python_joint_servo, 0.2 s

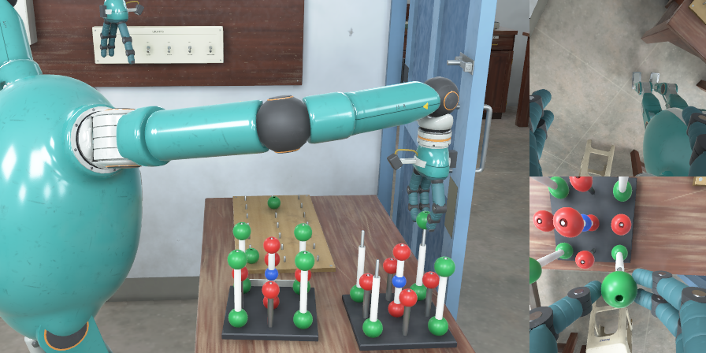R joints 88 86 -77 55 102 -93 -72, 474 -599 180, 0 -1 -100, 48 88 -1, 28, tips 0 -23 145, 12 22 146, -12 23 147. L joints 15 135 23 105 -39 100 -58, 294 326 389, 0 0 -100, 0 -100 0, 126, tips 0 75 145, 12 -74 147, -12 -74 147. Torso joints 479. Base. Camera -439 -1275 657, 58 74 -34, 79 -61 1
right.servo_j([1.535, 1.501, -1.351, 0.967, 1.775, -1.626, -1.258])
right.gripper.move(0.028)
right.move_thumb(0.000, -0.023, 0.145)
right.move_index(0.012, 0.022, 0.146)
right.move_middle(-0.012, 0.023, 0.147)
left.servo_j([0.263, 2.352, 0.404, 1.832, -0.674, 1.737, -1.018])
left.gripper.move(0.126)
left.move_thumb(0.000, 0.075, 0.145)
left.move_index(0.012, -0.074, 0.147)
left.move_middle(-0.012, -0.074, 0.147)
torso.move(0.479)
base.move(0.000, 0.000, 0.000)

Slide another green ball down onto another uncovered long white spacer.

right.servo_j([1.504, 1.499, -1.348, 0.981, 1.781, -1.595, -1.252])
right.gripper.move(0.013)
right.move_thumb(0.000, -0.018, 0.143)
right.move_index(0.012, 0.018, 0.145)
right.move_middle(-0.012, 0.018, 0.146)
